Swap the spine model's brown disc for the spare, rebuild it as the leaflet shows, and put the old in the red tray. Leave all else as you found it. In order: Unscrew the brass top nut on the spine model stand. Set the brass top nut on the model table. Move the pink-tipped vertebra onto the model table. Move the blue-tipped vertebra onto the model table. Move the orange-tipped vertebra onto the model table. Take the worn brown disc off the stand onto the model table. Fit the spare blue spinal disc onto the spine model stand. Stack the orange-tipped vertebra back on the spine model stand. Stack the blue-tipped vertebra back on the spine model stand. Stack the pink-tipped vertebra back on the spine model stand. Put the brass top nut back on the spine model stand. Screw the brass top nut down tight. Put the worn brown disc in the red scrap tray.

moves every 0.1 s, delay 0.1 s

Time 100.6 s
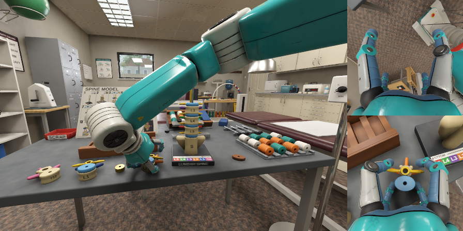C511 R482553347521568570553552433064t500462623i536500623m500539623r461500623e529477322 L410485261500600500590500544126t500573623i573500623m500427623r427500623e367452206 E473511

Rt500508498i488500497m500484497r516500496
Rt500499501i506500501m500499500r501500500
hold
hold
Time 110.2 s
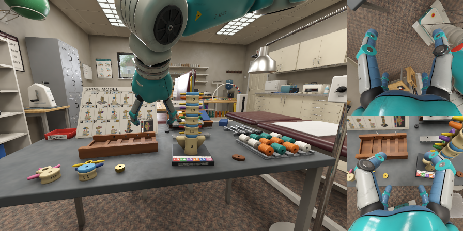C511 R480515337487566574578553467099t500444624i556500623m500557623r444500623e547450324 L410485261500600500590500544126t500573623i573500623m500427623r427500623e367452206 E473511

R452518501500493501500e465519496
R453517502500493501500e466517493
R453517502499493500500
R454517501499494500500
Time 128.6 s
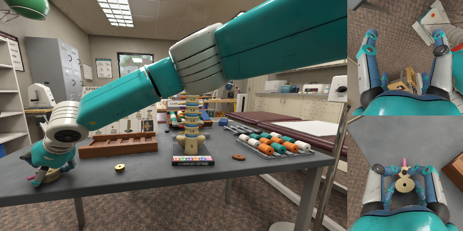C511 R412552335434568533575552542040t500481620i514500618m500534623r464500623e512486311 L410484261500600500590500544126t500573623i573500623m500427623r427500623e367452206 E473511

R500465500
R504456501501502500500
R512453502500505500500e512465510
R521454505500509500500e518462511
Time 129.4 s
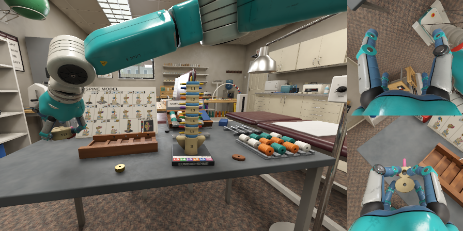C511 R426520339443567547582552524039t500481620i514500618m500534623r464500623e526461319 L410485261500600500590500544126t500573623i573500623m500427623r427500623e367452206 E473511

R538465510501516500500
R537465510501516500500
R537465509501517500500e520473499
R537466509501517500500
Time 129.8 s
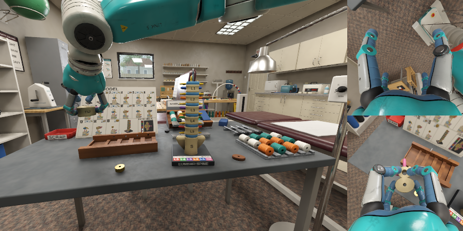C511 R443505343456567560585552504039t500481620i514500618m500534623r464500623e536449320 L410485261500600500590500544126t500573623i573500623m500427623r427500623e367452206 E473511

R537466509500517500500
R538465510500517500500
R538465510501517500500
R537465509501516500500
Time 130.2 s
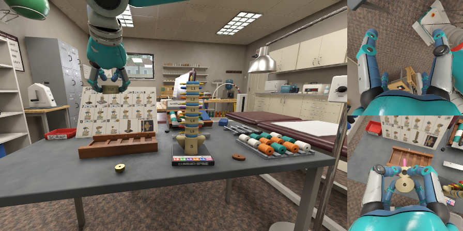C511 R460491348472566570583553483039t500481620i514500618m500534623r465500623e545440319 L410484261500600500590500544126t500573623i573500623m500427623r427500623e367452206 E473511

R537464509501517500500
R537466509501516500500e519481493
R538469510501515500500e521483493
R539474510500512500500e524488495
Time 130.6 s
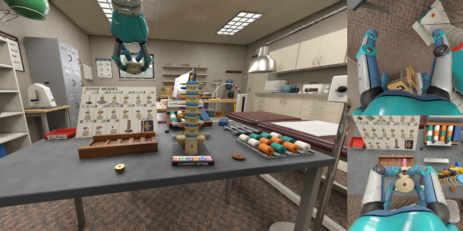C511 R479475353491565576576554463039t500481620i514500618m500534623r465500623e554433317 L410485261500600500590500544126t500573623i573500623m500427623r427500623e367452206 E473511

R540481511500509500500e529493498
R540487511500506500500e533496499
R539494510500503500500
R538497509
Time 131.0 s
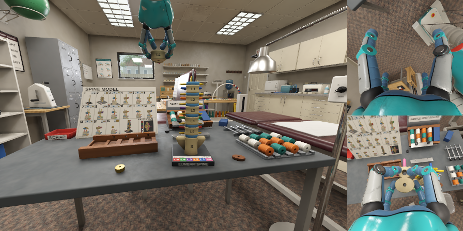C511 R494470357498565576572554455039t500481620i514500618m500534623r465500623e568431316 L410485261500600500590500544126t500573623i573500623m500427623r427500623e367452206 E473511

R538498510
R538499510
R536500509
R529503507
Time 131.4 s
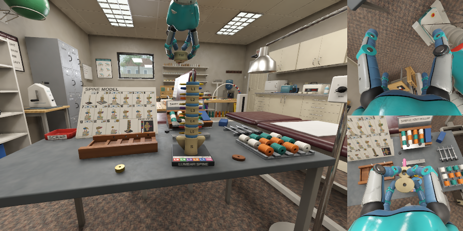C511 R510470361498565576572554455039t500481620i514500618m500534623r465500623e584434314 L410485261500600500590500544126t500573623i573500623m500427623r427500623e367452206 E473511

R517508503500501500500
R507508501
R501503500
hold
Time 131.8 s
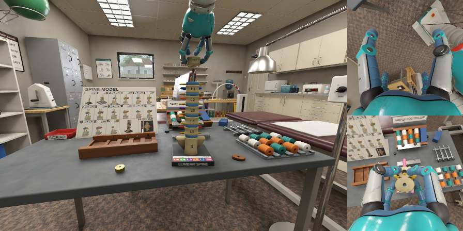C511 R517473362499565576571554455039t500481620i514500618m500534623r465500623e589436314 L410485261500600500590500544126t500573623i573500623m500427623r427500623e367452206 E473511

hold
R500500501
R501501503500501500500
R501503503
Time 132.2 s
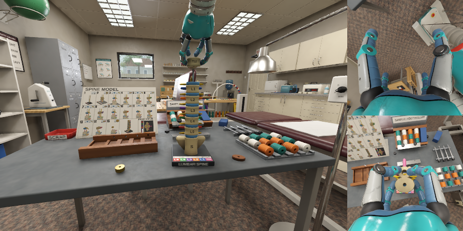C511 R517474363499565576571554454039t500481620i514500618m500534623r465500623e588436314 L410485261500600500590500544126t500573623i573500623m500427623r427500623e367452206 E473511

R500503501
R500504499
R501503499
R501501499
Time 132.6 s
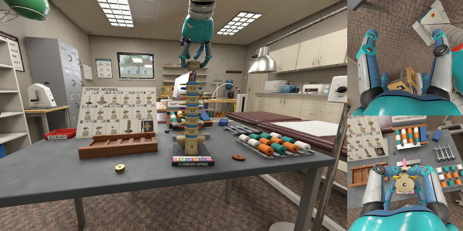C511 R517476364500565576571554454039t500481620i514500618m500534623r465500623e588437315 L410485261500600500590500544126t500573623i573500623m500427623r427500623e367452206 E473511

Re499497498
hold
hold
hold
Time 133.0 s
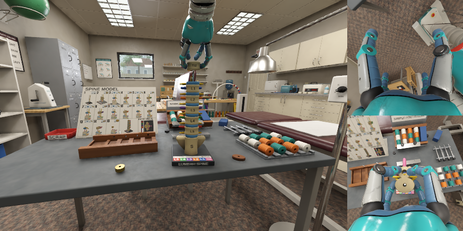C511 R517476364500565576571554454039t500481620i514500618m500534623r465500623e588436314 L410485261500600500590500544126t500573623i573500623m500427623r427500623e367452206 E473511

hold
hold
R501497499
hold
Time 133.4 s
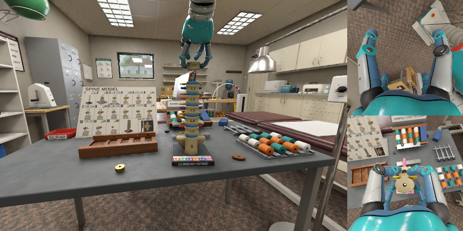C511 R517476364500565576571554454039t500481620i514500618m500534623r465500623e588436314 L410485261500600500590500544126t500573623i573500623m500427623r427500623e367452206 E473511

hold
hold
R501504499
R501510499
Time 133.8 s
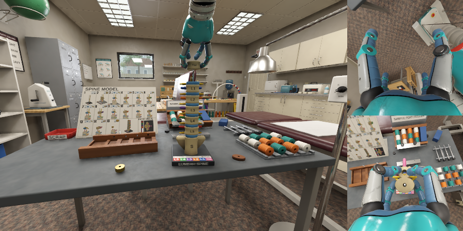C511 R517477364500565576571554454039t500481620i514500618m500534623r464500623e588436315 L410485261500600500590500544126t500573623i573500623m500427623r427500623e367452206 E473511

R501514499
R500515498
R500514498
R501511498
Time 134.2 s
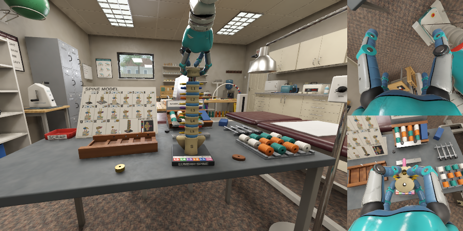C511 R517483364500565576571554454039t500481620i514500618m500533623r464500623e588439316 L410485261500600500590500544126t500573623i573500623m500427623r427500623e367452206 E473511

R501506498
hold
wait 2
Rt500498501i503500501m500487497r514500497
Rt500488503i514500504m500497499r505500499
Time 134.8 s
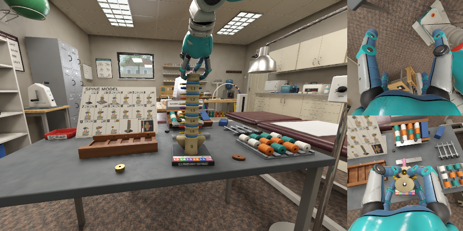C511 R517485364500565576571554454039t500481620i514500618m500533623r464500623e588439316 L410485261500600500590500544126t500573623i573500623m500427623r427500623e367452206 E473511

Rt500478503i526500505m500508500r495500500
Rt500477502i528500504m500511500r491500500
Ri520500501m500511500r490500500
Rm500508500r491500500
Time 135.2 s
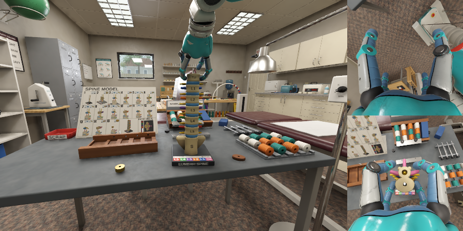C511 R517485364500565576571554454069t500459623i538500624m500541623r459500623e588439316 L410485261500600500590500544126t500573623i573500623m500427623r427500623e367452206 E473511

Rm500503500r497500500
hold
R500497496m500499500r502500500
R501495488
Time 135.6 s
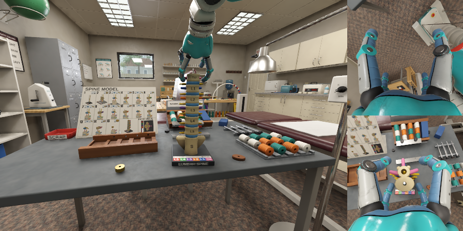C511 R517485363500565576571554454078t500455623i545500623m500546623r454500623e588439316 L410485261500600500590500544126t500573623i573500623m500427623r427500623e367452206 E473511

R501495476r501500500
R501495462
R498499454499500500500e493489496
R493505451497500500500e484487498
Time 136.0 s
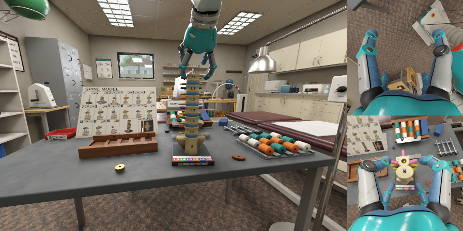C511 R517484351500565576571554454077t500455623i545500623m500545623r455500623e587436315 L410485261500600500590500544126t500573623i573500623m500427623r427500623e367452206 E473511

R483514461492501500500e474492504
R471525478487501500500e465501510
R464533493484500499500
R462535501483500499500
